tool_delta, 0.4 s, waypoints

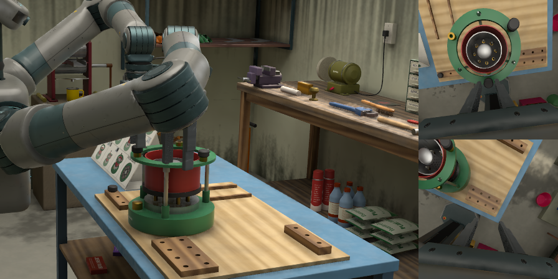R -56 379 1447, 0 100 0, 66 0 -75, 60. L -170 399 1712, 0 100 0, 40 0 -91, 38. Base. Camera 646, 1 22 98, 100 -4 0

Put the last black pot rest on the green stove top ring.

R500500500500500499500 L503443477500500500500 B500500500
